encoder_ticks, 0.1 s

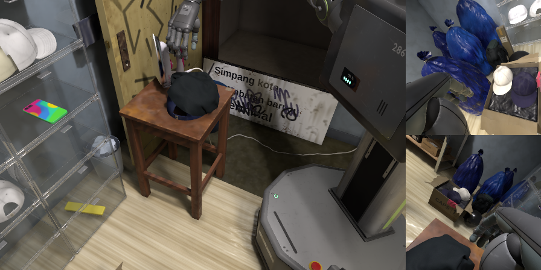R joints -9 99 114 118 -46 -38, 464 -505 808, 0 2 -100, 67 74 1, 60, tips 18 17 148, 25 94 149, 5 94 149, -15 95 145, -33 98 130. L joints 15 54 121 46 -89 29, 568 450 729, 0 0 -100, -100 0 0, 114, tips 18 13 147, 25 -124 148, 5 -125 149, -15 -125 145, -33 -123 122. Torso joints 507. Camera 710 500 1375, -21 -69 -69, -96 28 1
1941,3178,3342,3393,1527,1616,60,18,17,148,25,94,149,5,94,149,-15,95,145,-33,98,130,2221,2659,3428,2574,1041,2375,114,18,13,147,25,-124,148,5,-125,149,-15,-125,145,-33,-123,122,507

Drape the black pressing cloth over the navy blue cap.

2030,3119,3336,3329,1440,1687,60,18,17,148,25,94,149,5,94,149,-15,95,145,-33,98,130,2220,2659,3428,2574,1041,2375,114,18,13,147,25,-124,148,5,-125,149,-15,-125,145,-33,-123,122,507
